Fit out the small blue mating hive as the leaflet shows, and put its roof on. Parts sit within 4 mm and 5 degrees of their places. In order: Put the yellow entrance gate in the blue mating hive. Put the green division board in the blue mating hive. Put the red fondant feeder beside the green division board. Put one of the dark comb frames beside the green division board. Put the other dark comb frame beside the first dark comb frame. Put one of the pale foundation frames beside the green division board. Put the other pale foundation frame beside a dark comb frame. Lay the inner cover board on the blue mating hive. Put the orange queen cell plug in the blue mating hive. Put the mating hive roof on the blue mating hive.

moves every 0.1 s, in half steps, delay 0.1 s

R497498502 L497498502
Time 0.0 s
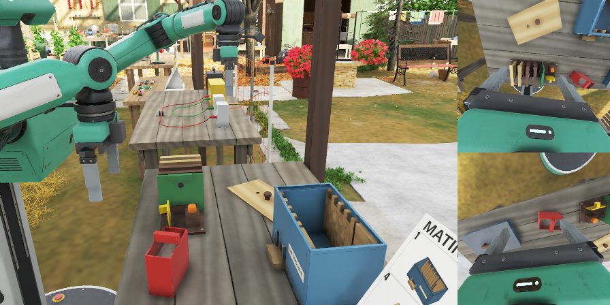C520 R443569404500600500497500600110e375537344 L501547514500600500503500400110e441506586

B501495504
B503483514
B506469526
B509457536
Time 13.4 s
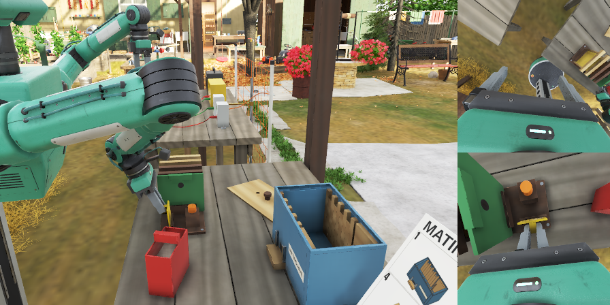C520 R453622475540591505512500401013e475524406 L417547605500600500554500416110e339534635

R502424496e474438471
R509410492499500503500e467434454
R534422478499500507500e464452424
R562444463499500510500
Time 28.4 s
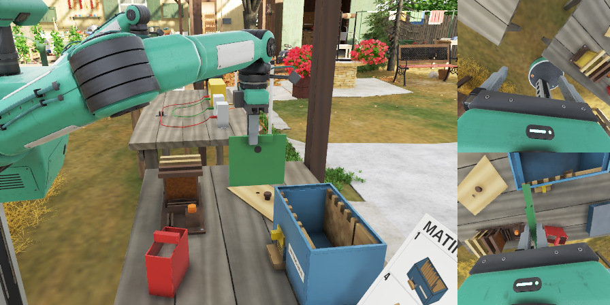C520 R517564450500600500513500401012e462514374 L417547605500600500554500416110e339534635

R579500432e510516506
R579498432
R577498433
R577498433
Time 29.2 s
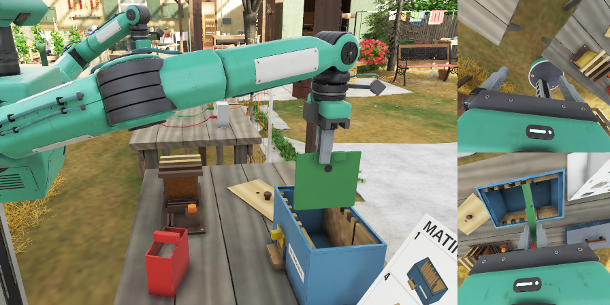C520 R551565422500600500513500401012e467521380 L417547605500600500554500416110e339534635

R507520492
R499506498
hold
hold
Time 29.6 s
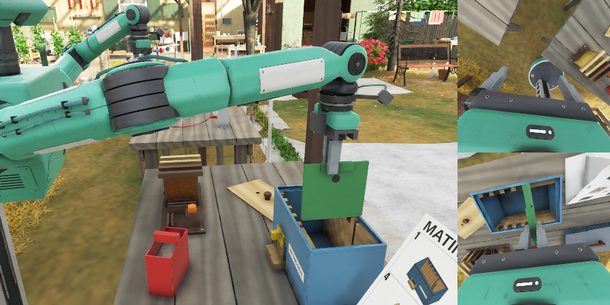C520 R553569421500600499513499401012e468523381 L417547605500600500554500416110e339535635

hold
hold
R497500499
R497504499
R499508498
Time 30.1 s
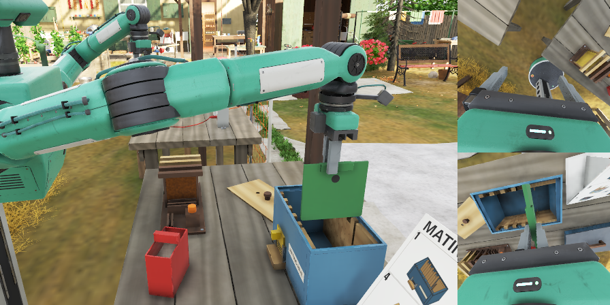C520 R553570421500600500513499401012e469523381 L417547605500600500554500416110e339534635

R499510498
R497510499501500502500
R497510499
R497510499
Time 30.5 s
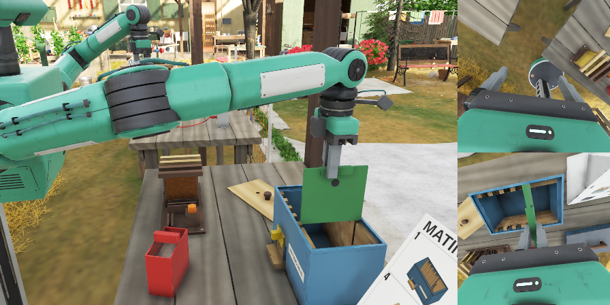C520 R553572421500600500513500401012e469524381 L417547605500600500554500416110e339534635

R497510499
R496508498
R496508498
R498506497
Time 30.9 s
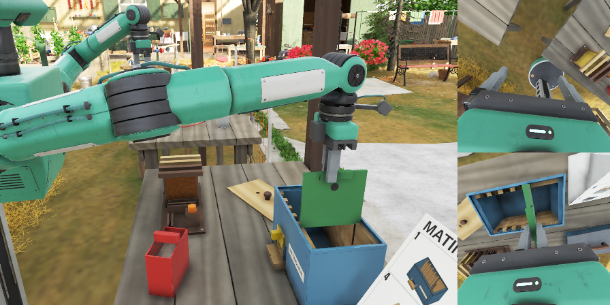C520 R553574421500600500513500401012e469525381 L417547605500600500554500416110e339534635

hold
R497498499
hold
hold
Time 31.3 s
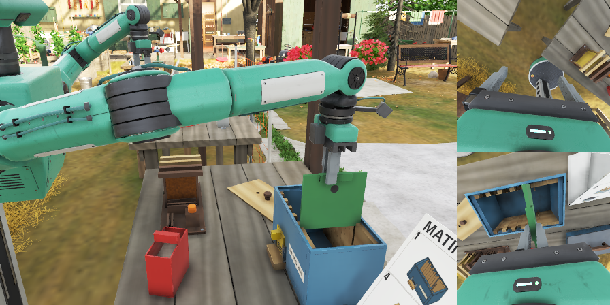C520 R553575421499600500513500401012e469526381 L417547605500600500554500416110e339534635

hold
hold
R498496497
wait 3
R497520499
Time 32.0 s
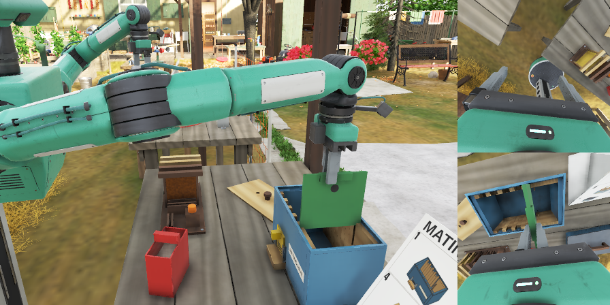C520 R553575421500600500513500401012e469526381 L417547605500600500554500416110e339534635

R497544499
R498558497
R498562497
R497564499e503526498
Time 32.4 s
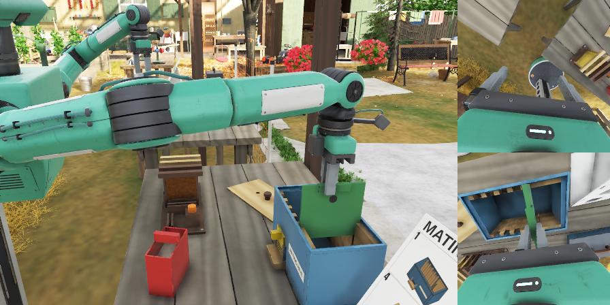C520 R553583421499600500513500401012e470529379 L417547605500600500554500416110e339534635

R497566499e505526501
R497562499e506526503
R496558498
R499540498501500497500
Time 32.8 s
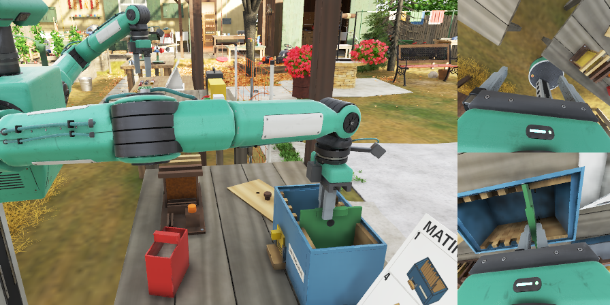C520 R553599421499600500513500401012e471536378 L417547605500600500554500416110e339534635

R499526498
R496514498
R497512499
R497510499
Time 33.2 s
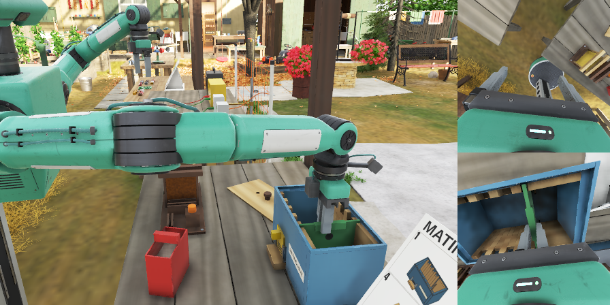C520 R553605421500600500513500401012e471538377 L417547605500600500554500416110e339534635

R497510499
hold
hold
hold
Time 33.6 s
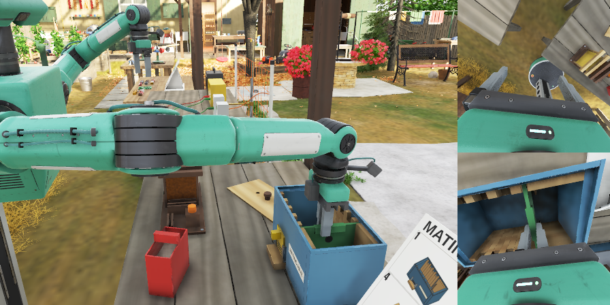C520 R553606421501600500513500401012e471539378 L417547605500600500554500416110e339534635

R499500498
hold
hold
hold
R499498498
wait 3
R497498499500500500510
R497498499500500500508
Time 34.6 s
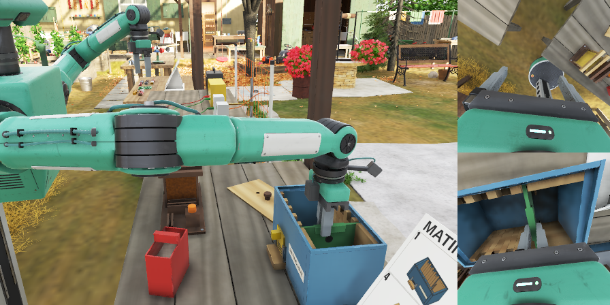C520 R553606421500600500513500401022e471539378 L417547605500600500554500416110e339534635

hold
R498486497
R496466498
R486446499500502500500
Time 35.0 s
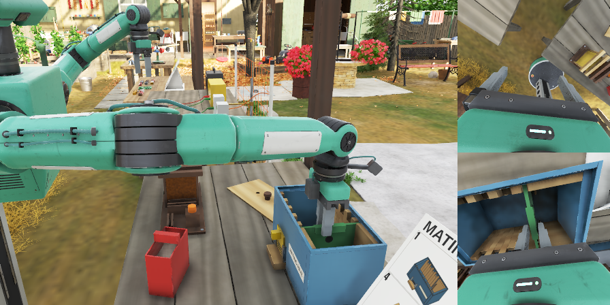C520 R553604421500600500513500401020e471538378 L417547605500600500554500416110e339534635

R469434499500504500500
R444442499500506500500
R415466500500508500500
R398486498501510502500
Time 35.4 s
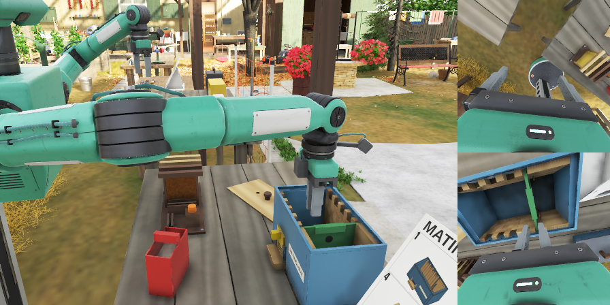C520 R542592421501600500509500400020e464531368 L417547605500600500554500416110e339534635

R393494499501512502500e457488437
R393498501501512502500e456488442
R393502501501512502507
R393504501501512502500
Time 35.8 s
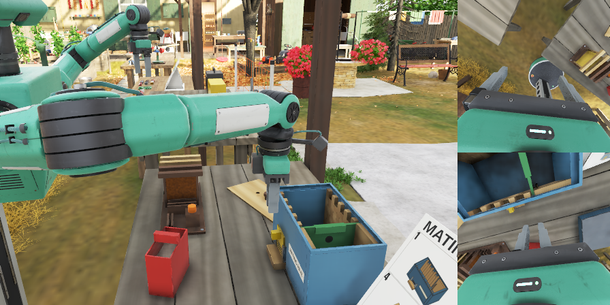C520 R519592421501600500500500400025e454528353 L417547605500600500554500416110e339534635

R393504501501512502511
R393504501499512503500
R393504501499512503504e462502462
R393504501500512500500e461502464
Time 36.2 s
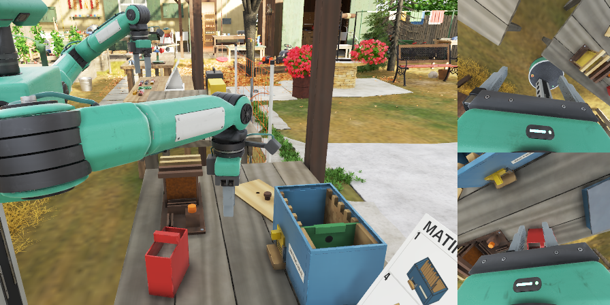C520 R498593421500600500492500400041e447530345 L417547605500600500554500416110e339534635

R393504501500512500500e462508466
R394506500501512502500e464512470
R397508501501510502500e469514474
R419518500499508503500e480514481
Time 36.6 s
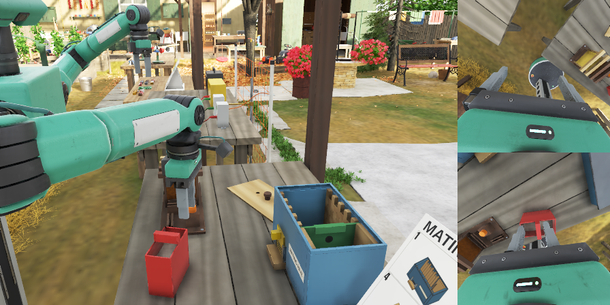C520 R475594421501600500483500401040e438531337 L417547605500600500554500416110e339534635

R452530500499506503500e493512492
R479528500e501510497
R493512499e502506499
R497502499
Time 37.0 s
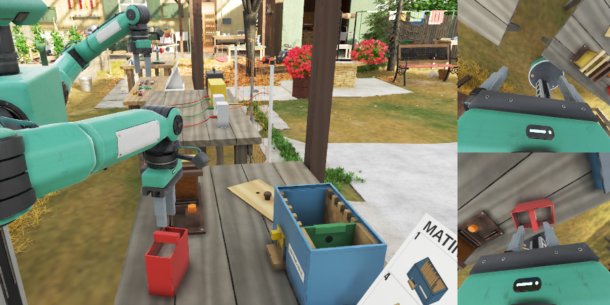C520 R466599421500600500480500402040e435534334 L417547605500600500554500416110e339534635

hold
hold
R497510499
R496528500502498499500
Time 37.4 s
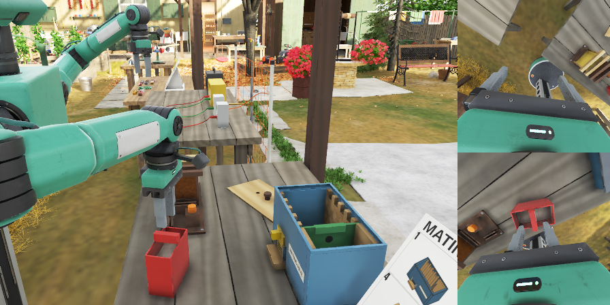C520 R466599421500600500480500402040e435534334 L417547605500600500554500416110e339534635

R496540500
R496540498
R496536498e508506507
R497534499e508502507
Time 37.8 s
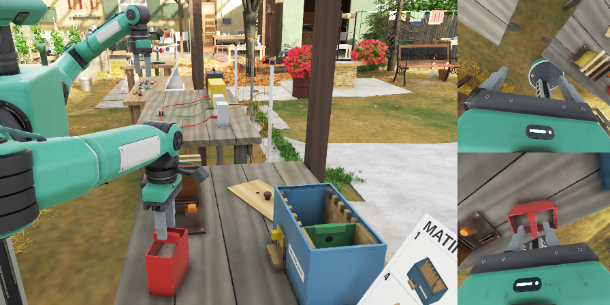C520 R466608421500600501481500402040e436537334 L417547605500600500554500416110e339534635

R497524499
hold
R499500498
R499498498500500500460
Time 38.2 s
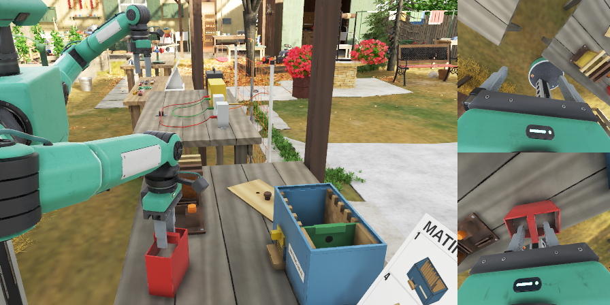C520 R466612421500600501481501402040e437537335 L417547605500600500554500416110e339534635

hold
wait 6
R498500501
hold
hold
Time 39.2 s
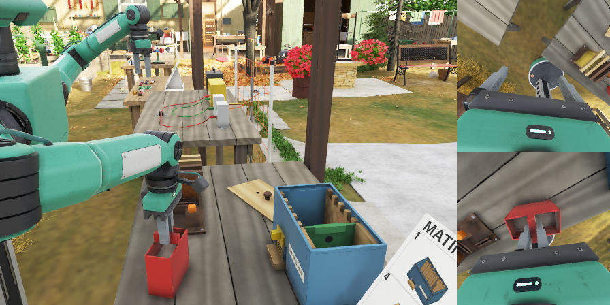C520 R466612421500600500481500402014e437537335 L417547605500600500554500416110e339534635

R500496500
R500478500499498498500
R500450500499500498500
R506422499500504500500
R520404498500508500500
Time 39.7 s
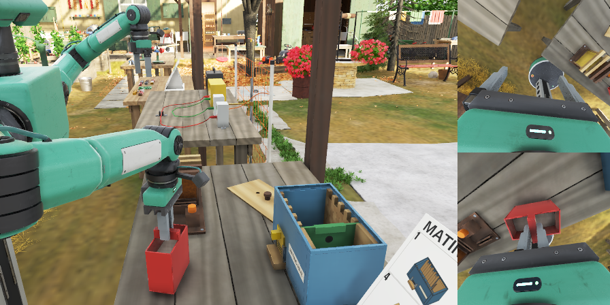C520 R466605422500600500480500402014e436535334 L417547605500600500554500416110e339534635

R544408493501516497500e500468509
R567422489501526497500e508468514
R581434489500532500500e518474520
R585438488500534500500e525474527
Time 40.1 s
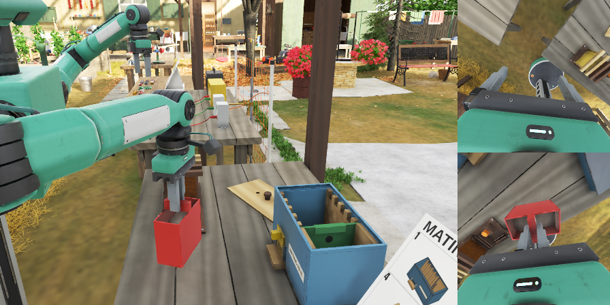C520 R475589420500600500469500405014e436530336 L417546605500600500554500416110e339534635

R586440486499534498500e523470528
R584442487499534498500e524470530
R584442487501534497500e529472534
R587444487501534497500e531474538
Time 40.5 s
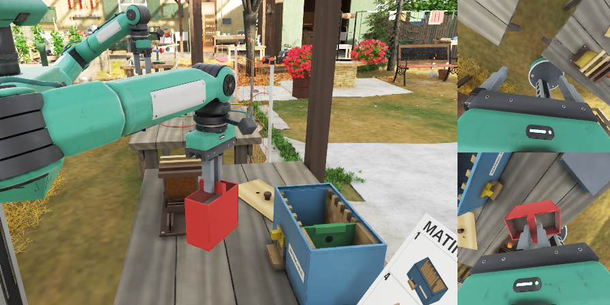C520 R495577418499600500445499416014e441524342 L417547605500600500554500416110e339534635

R589452486499534498500e534476543
R589460486499536498500e536478546
R588468485499536498500e540482551
R586476486500534500500e540486553
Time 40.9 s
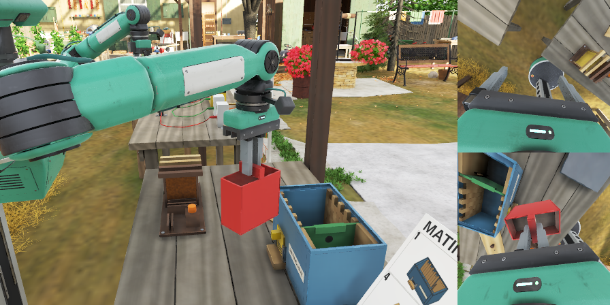C520 R515567415500600500425500434014e448519350 L417547605500600500554500416110e339534635

R587484487500534500500e542492557
R589490486499536498500e545496562
R589496486499536498500e546500568
R586500486499534498500
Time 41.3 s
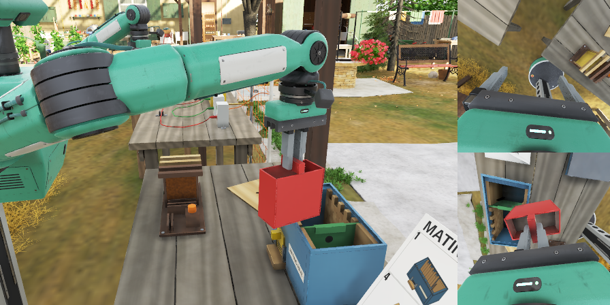C520 R535563412499600500410500456014e456517362 L417546605500600500554500416110e339534635

R586502486499534498500
R580508487499532498500
R554522490499522498500
R527530494500512500500
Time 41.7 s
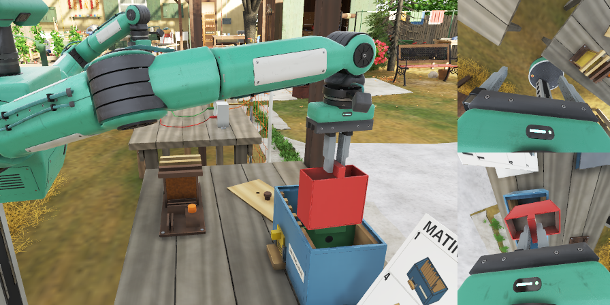C520 R556565410500600500401500483014e468521381 L417547605500600500554500416110e339534635

R507520496
hold
R495496499499500498500
hold
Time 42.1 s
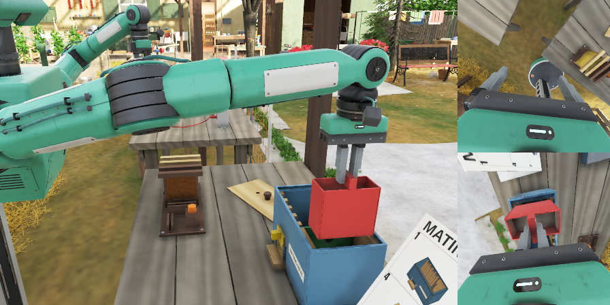C520 R558570409500600500401500486014e469523382 L417547605500600500554500416110e339535635

hold
R497496499
R497500499
R497504499
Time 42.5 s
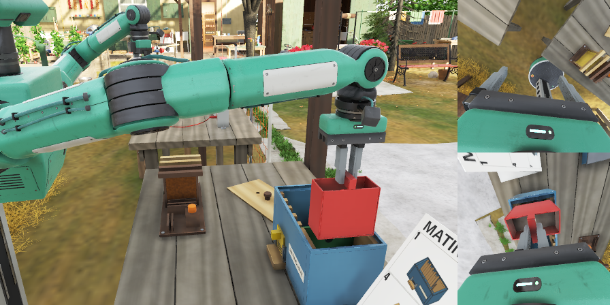C520 R558570409500600500401500486014e469523382 L417547605500600500554500416110e339535635

R496506498
R495506499501502502500
R495506499
R497504499500500500500
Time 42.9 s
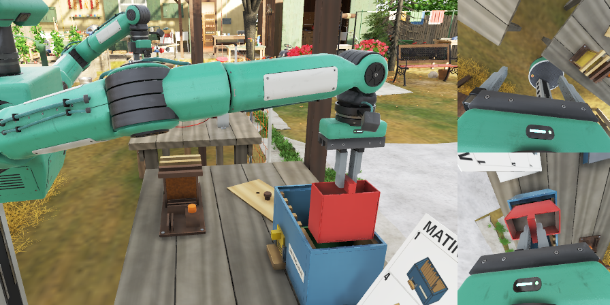C520 R558572409499600500401499487014e469524381 L417547605500600500554500416110e339535635

R497504499
R496506500
R496506500
R497504499
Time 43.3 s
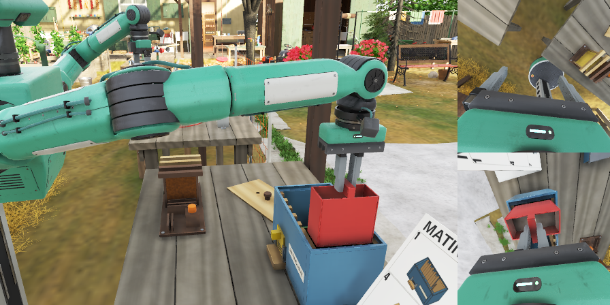C520 R558574409500600500401500487014e469525381 L417547605500600500554500416110e339535635

hold
hold
hold
hold
hold
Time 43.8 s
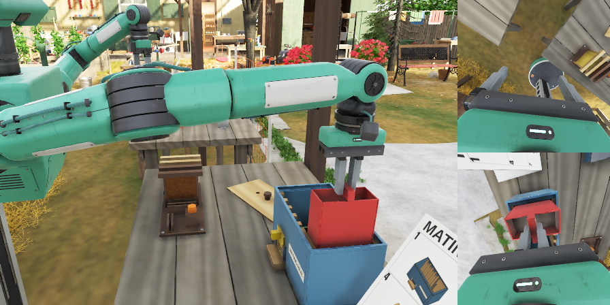C520 R558576409500600500401500487014e469525381 L417547605500600500554500416110e339535635

R495494499
hold
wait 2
R496516498
R496538498
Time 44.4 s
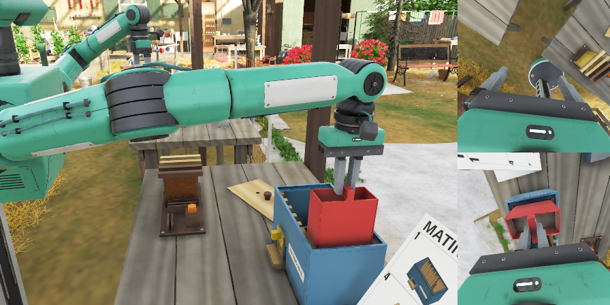C520 R558576409500600500401500487014e469525380 L417547605500600500554500416110e339535635

R496554498
R497558499
R496560500
R496558500
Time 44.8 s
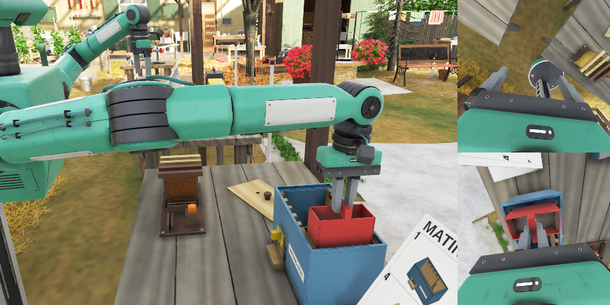C520 R558588409500600500401500487014e469530378 L417547605500600500554500416110e339535635

R496558498
R496554498499500498500
R496538498
R496522500
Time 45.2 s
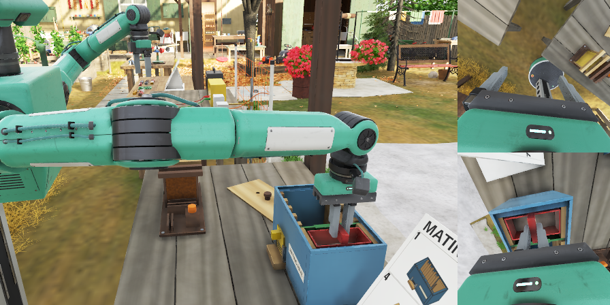C520 R558603409500600500401500487014e470537377 L417547605500600500554500416110e339535635

R496510500
R497506499
R497506499
R497506499e506504510
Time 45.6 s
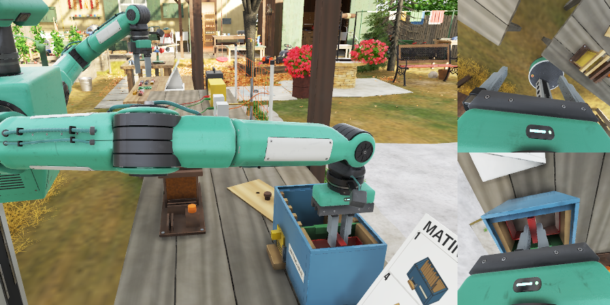C520 R558606409500600500401500487014e470538377 L417547605500600500554500416110e339535635

Re503498510
R497500499
R497500499500500500500
hold
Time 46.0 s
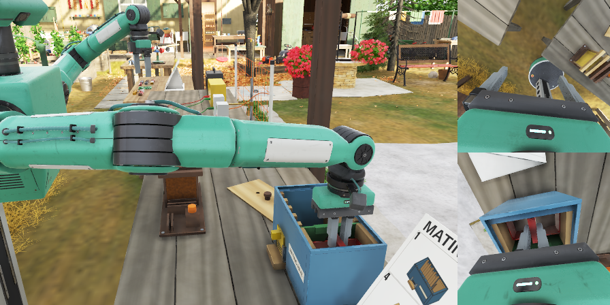C520 R558607409500600500401500487014e471538377 L417547605500600500554500416110e339534635

R497496499
hold
hold
hold
R497494499
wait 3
R497494499500500500514
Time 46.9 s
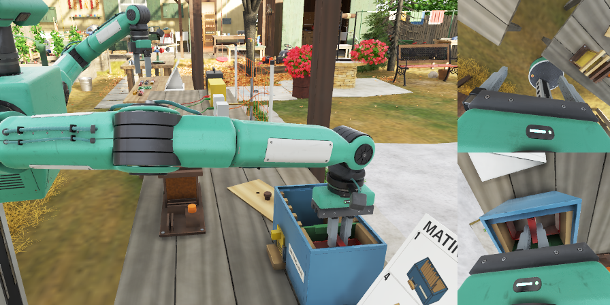C520 R558607409500600500401500487014e470538377 L417547605500600500554500416110e339534635

R497498499
hold
R497488499
R497466499
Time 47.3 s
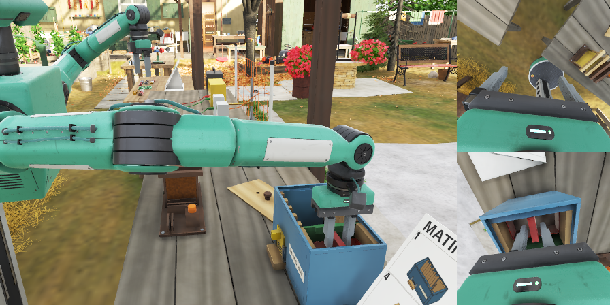C520 R558607409500600500401500487028e471538377 L417547605500600500554500416110e339534635

R490444506500496500500
R477430520500490500500
R457442541500480500500
R436466562500472500500
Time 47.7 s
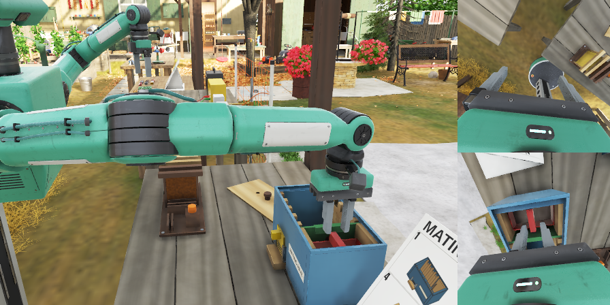C520 R556596411500600500401500483028e469533376 L417547605500600500554500416110e339534635

R424484573500466500500
R422490574501464502500
R422494574501464502500
R422498577501466502500e497484502
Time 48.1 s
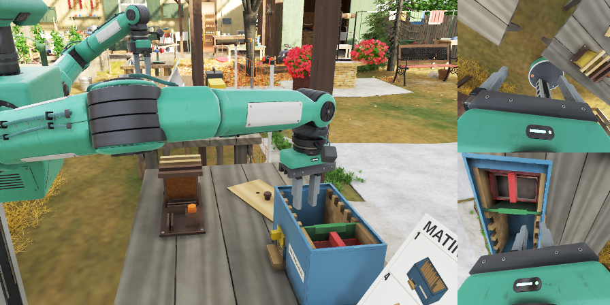C520 R540591426500600500408500460028e465527371 L417547605500600500554500416110e339534635

R422502577501466502500e500486509
R421500575501464502500e502490512
R421502575501464502500e504492516
R422500574500464500500
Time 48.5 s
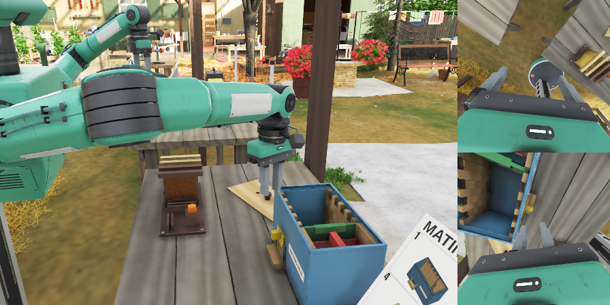C520 R523592443500600500422500437028e464524371 L417547605500600500554500416110e339534635

R422500574500464500500
R423500576503466501500
R423502576503466501500
R422500574501464502503
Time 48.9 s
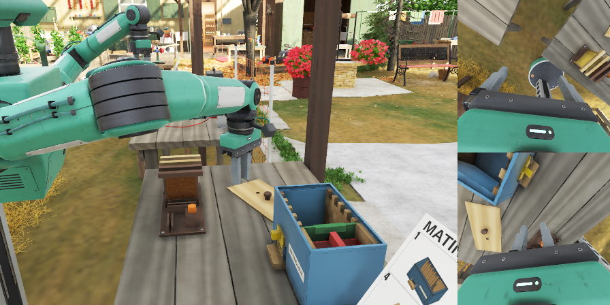C520 R506592460500600500442500419028e466522376 L417547605500600500554500416110e339534635

R422500574500464500500
R422500574500466500500e516488556
R422502574501466502500e516488560
R422500574501464502503
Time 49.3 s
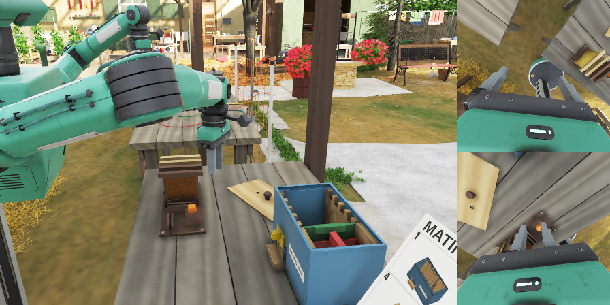C520 R487593478500600499469499405031e470519390 L417547605500600500554500416110e339534635

R422500574501464502500
R421502572502464499500
R423502571502466499500
R425502570501466502500
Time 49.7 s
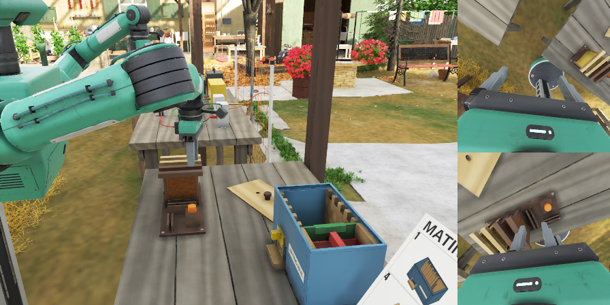C520 R470593495500600500496500400034e473518406 L417547605500600500554500416110e339534635

R441514554501474502500
R465530531500484500500
R484528512
hold
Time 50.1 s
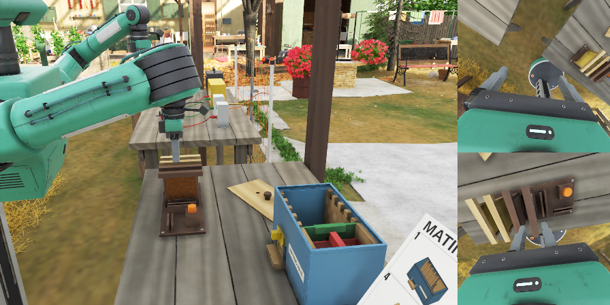C520 R460597505500600499513499401034e474520415 L417547606500600500554500416110e339534635

hold
hold
R499498498
hold
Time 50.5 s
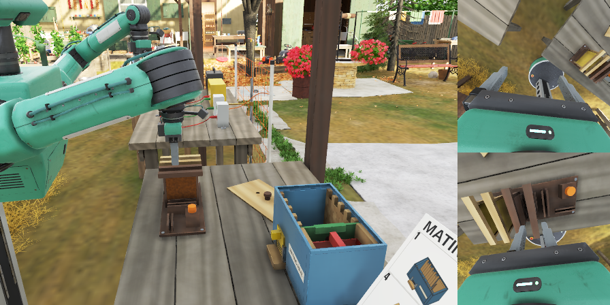C520 R459599505500600499513499401034e474521416 L417547605500600500554500416110e339534635

hold
R502500496
hold
hold
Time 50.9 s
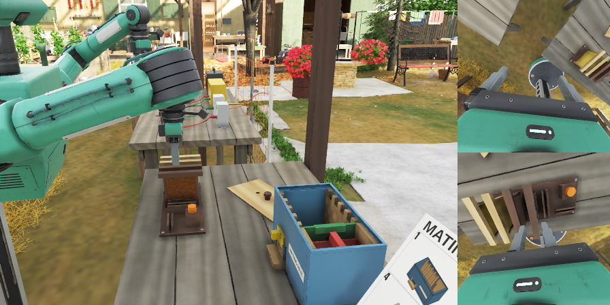C520 R460599505500600499513499401034e474521416 L417547605500600500554500416110e339534635

R498502497
R498516497502498499500
R498532497
R499538498e505516509
